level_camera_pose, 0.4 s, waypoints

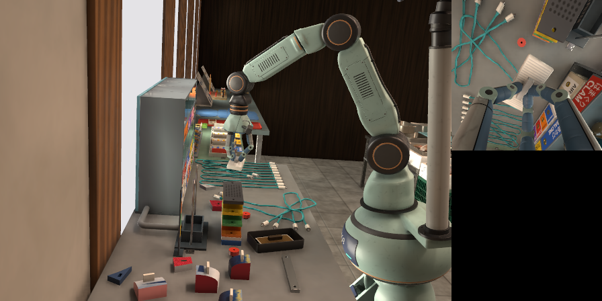R 59 383 1419, 0 100 0, -99 0 14, 8, tips 0 -17 146, 7 7 145, -7 7 144. Base. Camera 577, 2 25 97, 100 -7 0
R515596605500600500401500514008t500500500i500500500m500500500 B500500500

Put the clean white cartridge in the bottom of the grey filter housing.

R506596569500600499400500506000t500509496i495494497m505494496
